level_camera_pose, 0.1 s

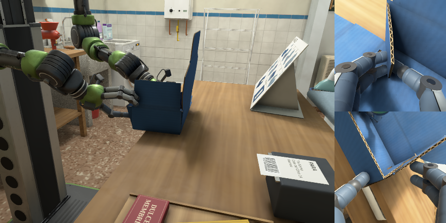R -108 270 706, 93 33 15, 36 -80 -47, 61, tips 0 -40 145, 12 37 147, -12 38 146. L 47 320 873, 72 64 28, 33 4 -94, 0, tips 0 5 144, 12 -10 146, -12 -9 146. Base. Camera 1206, 1 37 93, 100 -3 0
R473567427593533515536420453061t500500500i500500500m500500500 L512580468572564528533504406000t500500500i500500500m500500500 B500500500

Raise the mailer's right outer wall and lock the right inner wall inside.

R474568427593533516537419454058t500503500i500500499 L512584469570566527533504406000t500478487i500520492m500520491
